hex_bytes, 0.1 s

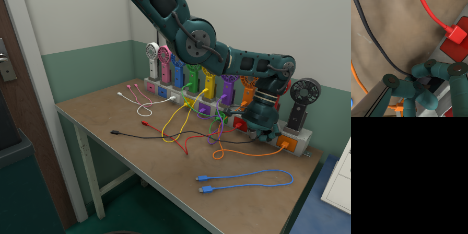R 266 418 575, 18 95 24, 67 -30 68, 20, tips 0 30 105, 11 6 138, -11 6 137. Base. Camera 439, 1 50 86, 100 -1 0

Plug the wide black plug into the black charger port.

800800800800800800B5A80080181282E82081D7CB81781A800800800
